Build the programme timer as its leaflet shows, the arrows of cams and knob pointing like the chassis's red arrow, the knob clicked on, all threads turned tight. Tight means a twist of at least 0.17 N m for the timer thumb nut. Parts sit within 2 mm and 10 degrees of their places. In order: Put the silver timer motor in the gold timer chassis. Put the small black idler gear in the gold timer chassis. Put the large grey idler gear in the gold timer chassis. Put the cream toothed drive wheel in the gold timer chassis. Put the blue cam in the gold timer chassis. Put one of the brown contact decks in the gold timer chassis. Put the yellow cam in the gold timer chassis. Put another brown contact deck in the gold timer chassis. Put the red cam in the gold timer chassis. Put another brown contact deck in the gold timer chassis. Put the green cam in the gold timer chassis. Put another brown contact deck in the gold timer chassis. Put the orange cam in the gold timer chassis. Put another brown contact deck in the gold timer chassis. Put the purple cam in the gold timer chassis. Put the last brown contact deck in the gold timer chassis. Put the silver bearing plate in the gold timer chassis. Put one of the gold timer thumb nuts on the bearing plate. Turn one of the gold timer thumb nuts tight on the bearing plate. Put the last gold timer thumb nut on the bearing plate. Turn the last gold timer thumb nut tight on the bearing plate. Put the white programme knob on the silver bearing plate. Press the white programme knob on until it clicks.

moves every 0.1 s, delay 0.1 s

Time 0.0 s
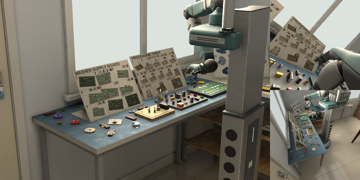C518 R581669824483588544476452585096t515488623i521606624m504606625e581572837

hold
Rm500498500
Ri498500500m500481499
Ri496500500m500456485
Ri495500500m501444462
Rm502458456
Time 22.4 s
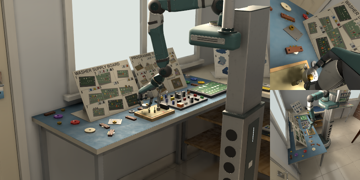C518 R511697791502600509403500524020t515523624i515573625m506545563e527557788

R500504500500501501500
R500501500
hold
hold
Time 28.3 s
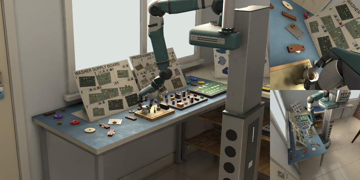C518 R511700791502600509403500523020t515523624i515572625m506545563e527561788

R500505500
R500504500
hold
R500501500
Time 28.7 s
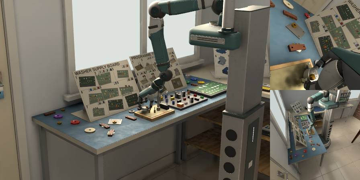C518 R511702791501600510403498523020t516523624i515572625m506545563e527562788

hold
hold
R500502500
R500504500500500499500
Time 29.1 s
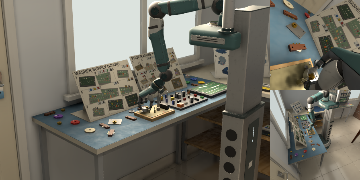C518 R511702791501600510403499523020t516523625i515572625m506544563e527563788

R500503500
hold
hold
R500501500t500506499i500494499
Rt499500500i500499500
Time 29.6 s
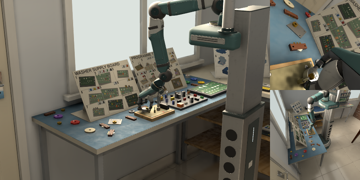C518 R511703791501600510403499522020t516523625i515572625m506545563e527563788

Rt500498500i500502500
Rt500496500i500504500
Rt500493500i500506500m500499503
Rm500500506
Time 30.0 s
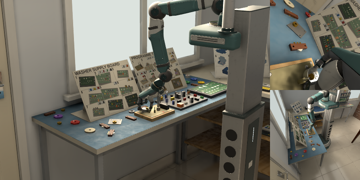C518 R511703791502600510403499522024t516521625i515575625m506544563e527564788

Rt499497500i500501500m500498507
Rm500500506
R500494500i500499500m500500505
R500482500m500501504
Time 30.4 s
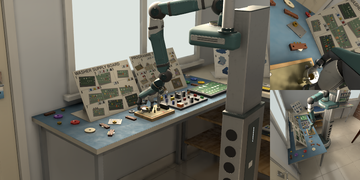C518 R511703791502600510403499522030t515515625i515578625m506543570e527564788

R500475500
R500475500
R501482500
R500491500
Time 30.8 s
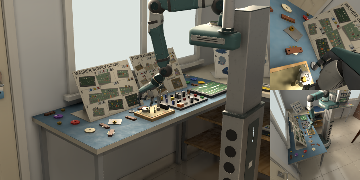C518 R511694791501600510403499522030t515516625i515578625m506544574e527553788

hold
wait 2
Ri500501500
Rt500494501i500508501
Rt500484501i500518501
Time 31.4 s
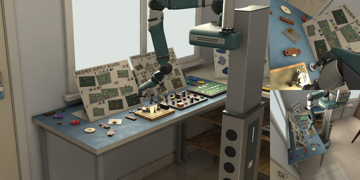C518 R511692791502600510403499522031t515515625i515578625m506544574e526553788

Rt500476499i500524499
Rt500479497i500519497
Rt500487497
hold
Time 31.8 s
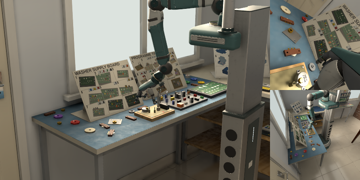C518 R511692791502600510403499522067t515492624i515603624m506544574e526553788

hold
hold
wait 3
R496493501497504501500t500506501i500495501
R492485501494508501500t500516501i500483498
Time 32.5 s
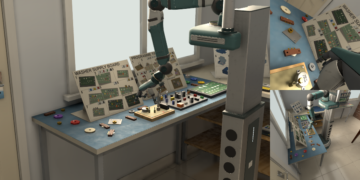C518 R511692791502600509403499523071t515488623i515605624m506544574e526553788

R486476501491512503500t500517498i500484497
R482470501489515504500t500514494i500486491
R481468502489516504500t501512486i501487485
R482470502489515504500t501510485i501489487
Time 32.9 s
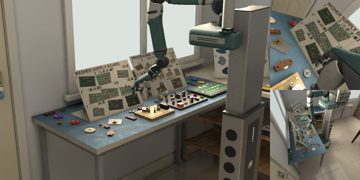C518 R505681791497600495409499541042t515507620i515584618m506544574e527543788

R486477501492512504500t501511489i501491492
R490484500495508504500t499502498i500500499
R495492500497504502500t500504498i501497499m500500498
Ri500499500m500500501
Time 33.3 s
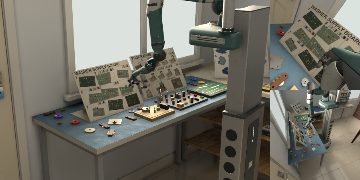C518 R499672791490598485416500555027t516517609i516575608m506544574e528534787

R500500500i501496499m500499500
Rt501502499i500499500m500500501
Rt500501499i500498499 B501500500
Rt500499500i500499500 B509500500
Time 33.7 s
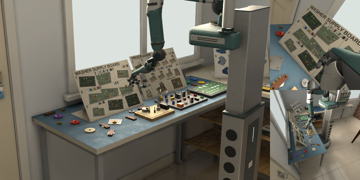C518 R499672791490598485416500555023t516520606i517572607m506543574e528533787

Rt500502499i500497499m500500499 B522500500
Rt500501500i500501500m500500501 B532500500
B531500500
Rm500500501 B519500500
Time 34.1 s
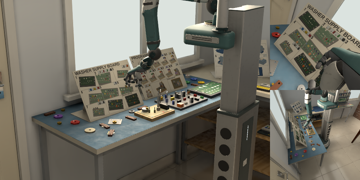C518 R491672797490598485416500555021t516522606i517571607m506544574e522533792

B506500498
B499500493
B499500486
B500500479
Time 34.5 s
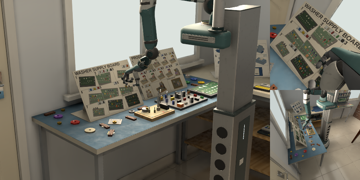C518 R490672800490598485417500556022t516522606i517572607m506544575e519533795

R499501502 B500500472
B500500466
R502499500 B500500461
B500500456
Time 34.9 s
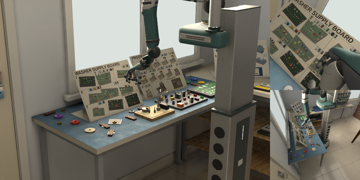C518 R494672810489598486422500563022t516522606i517572607m506544575e522533802

B500500450
B500500444
B500500439
R501499500500500500500 B500500434
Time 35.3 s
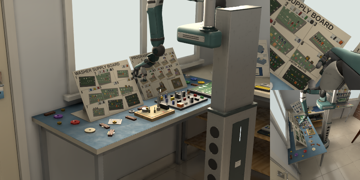C518 R504672828487598488433500574022t516522606i517572607m506544575e530533814

B500500430
R500500501 B500500427
B500500423
B500500420
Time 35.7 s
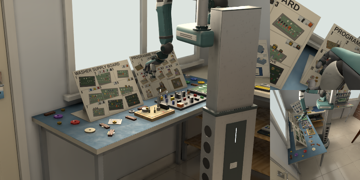C518 R521672848485598491450500586022t516522606i517572607m506544575e543533829

B500500418
B500500416
R501500500 B500500415
B500500413
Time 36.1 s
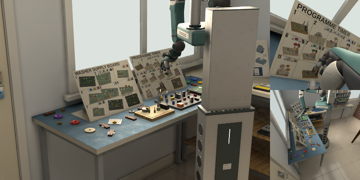C518 R546672867483598495472500596022t516522606i517572607m506544575e562533843

B500500413
B500500413
B500500413
B500500413
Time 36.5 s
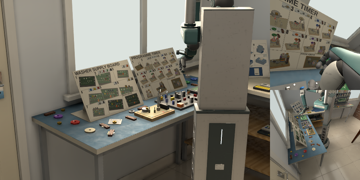C518 R576672879482598500498500600022t516522606i517572607m506544575e586533852

B500500415
B500500419
B500500421
B500500424
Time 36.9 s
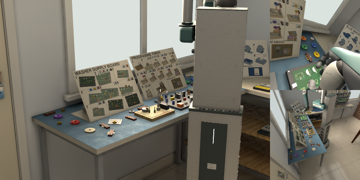C518 R607672883483598504522500597022t516522606i517572607m506544575e610533854

B500500427
B500500431
B500500436
R500500500 B500500440
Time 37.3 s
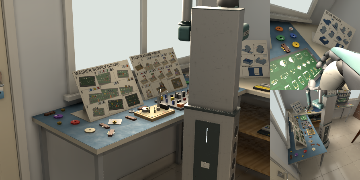C518 R634672881484598507543500590022t516522606i517572607m506544575e631533852

B500500445
B500500450
R500500500 B500500456
B500500462
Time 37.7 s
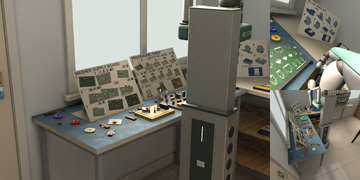C518 R653672875485598510556500583022t516522606i517572607m506544575e647533847

B500500468
B500500474
B500500481
R499500500 B500500488
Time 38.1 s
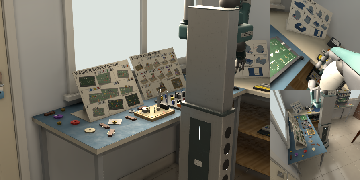C518 R664672871486598511564500577022t516522606i517572607m506544575e655533842

B500500494
hold
hold
R504506507500501501500
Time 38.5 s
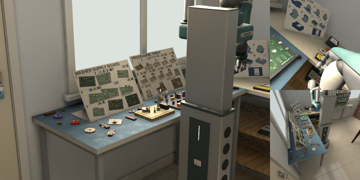C518 R665672870486598511565500576022t516522606i517572607m506544575e657533841

R507513516501502501500
R511520527502503502500
R515525534502503502500
R518530539503504502500
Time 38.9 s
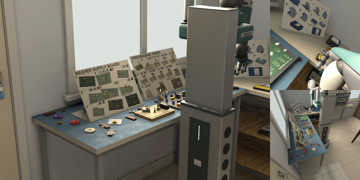C518 R669679878485598513567500574022t516522606i517572607m506544575e657538842

R519531541503504503500
R518529539503504503500
R516526535503504502500
R512520526503503501500
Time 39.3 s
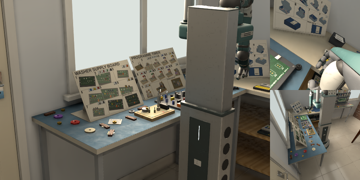C518 R676692895482597518571501570022t516522606i517572607m506544575e657554844

R508513517502502501500
R505506508
R502502502
hold
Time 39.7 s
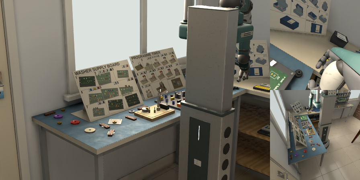C518 R679697902481596520573501568022t516522606i517572607m506544575e657564843

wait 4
R501500500
hold
hold
hold
R500501501498495497500t500501500i500499500m500500499
R499502503495490494500t500504499i500497499m500500497
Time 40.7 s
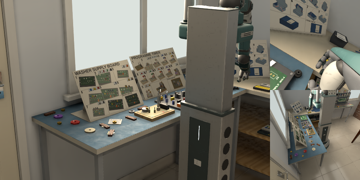C518 R679697902481596520573500568022t516522606i517572607m506544575e657564843

R498504506492484491500t500501500i500499500m500500499
R497506507490479488500i500500501m500500501
R497507507491476486500
R496507507492475485500
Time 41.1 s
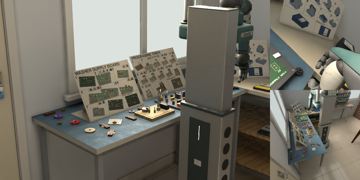C518 R679698903491599507556500583019t516523606i517571607m506544573e656565843

R496507507493475484500
R496507508495475483500
R496508507497475482500
R496507508498475481500
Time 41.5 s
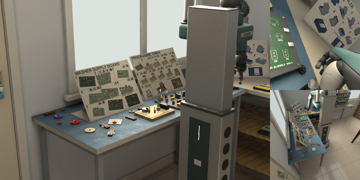C518 R678702906514599497522500597020t516523606i517572608m506544575e653570844

R496508508500476480500
R495509508501477480500
R496512507502481482500
R496515506503485485500
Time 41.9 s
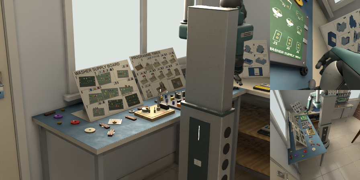C518 R677705910541591506487500599020t516523606i517572608m506544575e649576844

R497519503503491491500
R499520501501496496500
R500513500
hold
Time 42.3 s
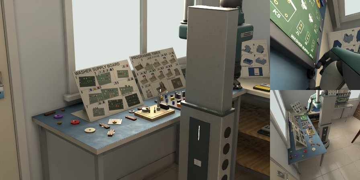C518 R677712912553583515472500596020t516523606i517572608m506544575e646587840

R499500500501500500500
hold
hold
Rt501505500i500495500
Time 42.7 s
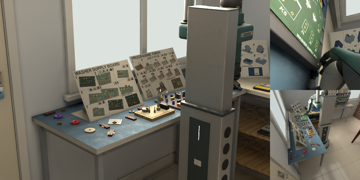C518 R677713912554583516472500596020t516523606i517571608m506544575e646589840

R500501500
Ri501495500
Ri501495500
Ri501495500
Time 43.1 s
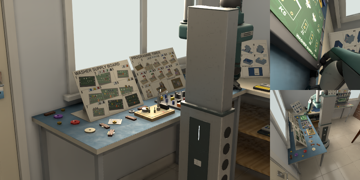C518 R677713912554583516472500596013t517527606i517567608m506544575e646589840

Rt500501500i500495500
Rt500503500i500495500
R501502499t500501500i500499499
Ri500498498m500500499
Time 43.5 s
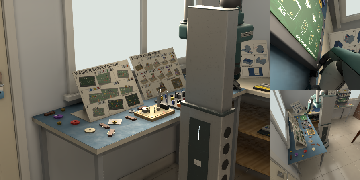C518 R677713912553583516472500596010t517529606i518564608m506544575e646589840

Rt501502499i501497498m500500497
R501501498
Ri501496499m500500497
Rt500502499m500500497
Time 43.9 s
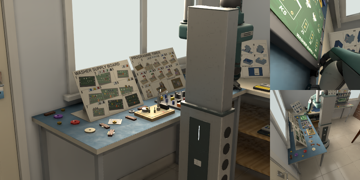C518 R677713912554583516472500596010t518529606i518564607m506544572e646589839

R500501500m500500497
Rm500500497
hold
Rm500500497
R500500499
R500492499
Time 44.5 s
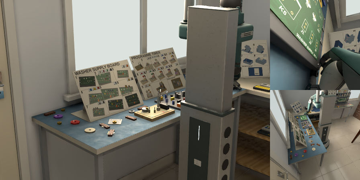C518 R677713912553583516472500596009t518530606i518564607m507544567e646589839

R499483500m500501498
R493476499500499500500t499500500i500496499m500501499
R484475496500497500500i500497499m500500501
R468479493500494500500m500499502
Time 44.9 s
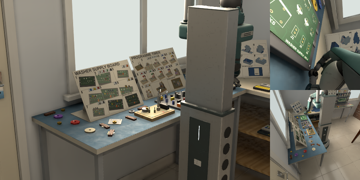C518 R675706912553583516471500596009t517530606i518563608m507545565e647581843

R452485489500492500500t500500499m500499502
R443490484500490500500t501502499i501497499
R441493481499489500500
R442495478499489500500i500496499
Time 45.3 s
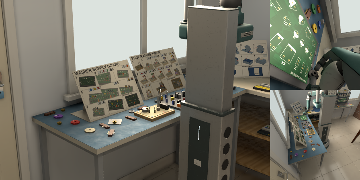C518 R654700906551583523459500591009t518530606i518563608m507544567e639569849

R442496475500489501500t500503499i500496499m500501499
R443495472500489501500
R444495469500488500500i501495498m500501498
R445495466500488500500
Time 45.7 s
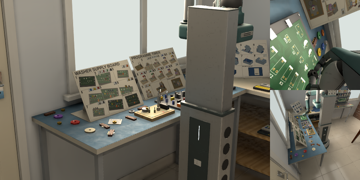C518 R630697896547583531445500584009t518530607i518563608m506545566e626564852

R448495463500488500500
R451495459500487500500
R453495457500487500500
R458495457500488501500
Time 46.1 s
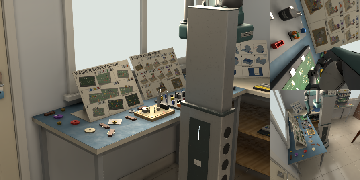C518 R608695880540583539430500572009t518530607i518562608m507545565e610562852

R464495458500489501500
R473496467500491500500
R482497476499493500500
R491499487t499503498i500496498
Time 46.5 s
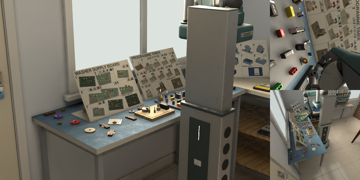C518 R595693864534583545420500561009t518530607i518562608m507545565e596562849

Rt499502498i500497499m500499501
Rm500499502
hold
R500499500m500500502
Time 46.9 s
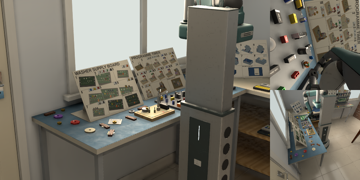C518 R593693862533583545419500559008t518530606i518563609m507544566e594562848

R500495500497503502500
R500491501493507505500
R501486501489513509500
R501482501486517511500
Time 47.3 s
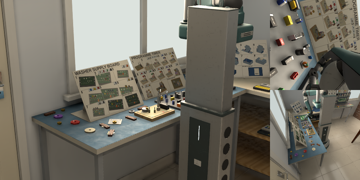C518 R593690862531588537424500565008t518530606i518563609m507544568e594558849

R501480500485520513500
R501481500487522513500
R501482500489523514500
R501483501490524514500
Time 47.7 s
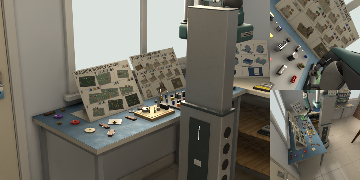C518 R593683861520597510446502584008t518530606i518563609m507544568e596545849

R501483500491524514500
R501484500493524514500
R501485500495523514500
R501487500497521512500
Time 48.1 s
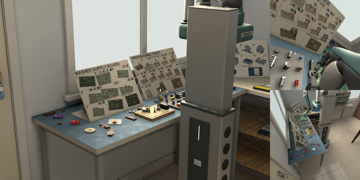C518 R593676860500600494478505597008t518530606i518563609m507544568e599535849

R501491500498515509500
R501494499499510506500
hold
hold
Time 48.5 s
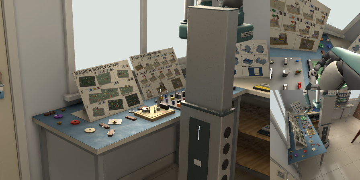C518 R592672860486599493498506600008t518530606i518563609m507544568e601532848

R500500500500500500500
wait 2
B494500499
B483500500
B470500500
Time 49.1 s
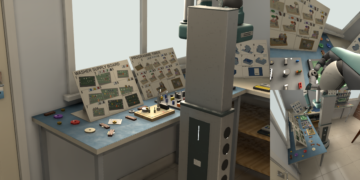C518 R592672860486599493498507600008t518530606i518563609m507544568e600532848

B459500500
B450500500
B443500500
B437500500
